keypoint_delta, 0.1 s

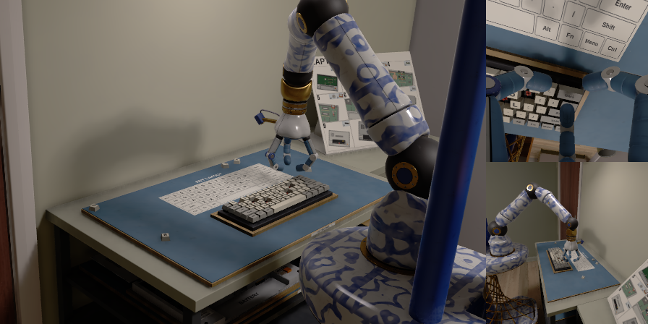R 149 573 1472, 0 100 0, 83 0 55, 37, tips 0 -26 133, 23 13 133, -23 13 133. Base. Camera 635, 2 36 93, 100 -6 0

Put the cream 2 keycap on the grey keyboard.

R522500547491500507509500494t500500500i499500501m500500500 B500500500
